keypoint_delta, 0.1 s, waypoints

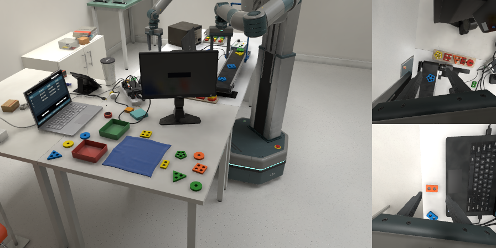R -234 881 2396, 1 100 0, 89 -1 -45, 78. L 194 693 1789, 0 100 0, -100 0 0, 78. Base. Camera 970, 0 54 84, 100 0 0

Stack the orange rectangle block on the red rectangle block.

R496520511499500502499501501 L500500499 B500500500
